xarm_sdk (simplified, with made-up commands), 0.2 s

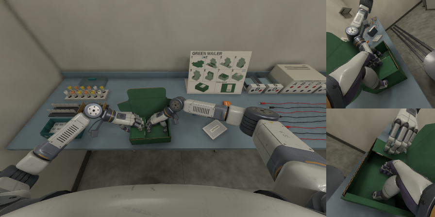R 439 36 19, -22 4 -97, 2 100 4, 70, tips 15 4 124, 21 89 125, 4 90 125, -13 90 121, -27 91 109. L 415 155 78, 1 -22 -98, -7 97 -22, 55, tips 15 -13 124, 21 -81 126, 4 -85 126, -13 -81 122, -28 -83 109. Base. Head 0 52. Camera 122 0 636, 62 0 -79, 0 -100 0
right.set_servo_cartesian([439.4, 36.3, 18.6, 177.9, -12.8, 179.1])
right.set_gripper_position(623)
right.move_thumb(15.2, 3.9, 124.2)
right.move_index(21.0, 88.6, 125.3)
right.move_middle(3.7, 89.9, 125.0)
right.move_ring(-12.8, 89.9, 121.5)
right.move_little(-27.0, 90.5, 108.7)
left.set_servo_cartesian([414.7, 155.1, 78.4, -167.3, -0.2, -175.9])
left.set_gripper_position(485)
left.move_thumb(14.6, -12.9, 124.5)
left.move_index(20.9, -80.5, 125.6)
left.move_middle(4.1, -84.8, 125.5)
left.move_ring(-12.6, -81.5, 121.7)
left.move_little(-27.6, -83.3, 109.4)
base.move(0.0, 0.0, 0.0)
head.move(-0.1, 51.9)

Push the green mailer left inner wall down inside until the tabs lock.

right.set_servo_cartesian([434.9, 32.3, 3.8, 179.6, -13.9, 179.2])
right.set_gripper_position(621)
right.move_thumb(14.3, 4.9, 125.1)
right.move_index(20.8, 88.4, 125.4)
right.move_middle(4.7, 91.0, 127.9)
right.move_ring(-13.1, 89.3, 121.5)
right.move_little(-27.3, 91.9, 108.2)
left.set_servo_cartesian([417.5, 152.6, 67.1, -176.3, 0.0, -175.9])
left.set_gripper_position(471)
left.move_thumb(15.6, -14.9, 124.4)
left.move_index(20.9, -79.5, 125.6)
left.move_middle(4.1, -83.1, 125.6)
left.move_ring(-12.6, -80.5, 121.7)
left.move_little(-27.6, -82.4, 109.4)
head.move(-0.2, 51.9)
